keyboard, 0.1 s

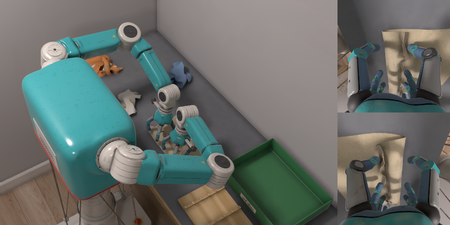R 54 1444 1029, -19 98 -11, -96 -16 24, 80, tips 0 -47 123, 46 0 123, 0 47 123, -46 0 123. L -11 1443 1131, -17 98 -12, 21 16 96, 80, tips 0 46 123, 46 0 123, 0 -47 123, -46 0 123. Base. Camera 1484, 1 76 65, 100 -2 0

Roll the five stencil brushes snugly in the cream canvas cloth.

R> a1 s1 i2 l3 L> a1 r1 s1 i1 l3
